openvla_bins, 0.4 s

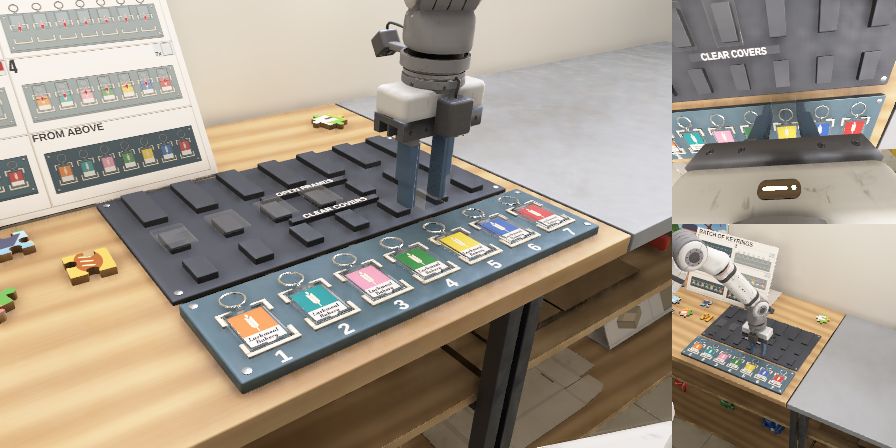R 95 -37 668, -2 88 47, 82 -26 52, 34. Camera 317, 2 -88 -47

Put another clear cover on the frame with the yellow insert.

153 150 99 128 128 128 78
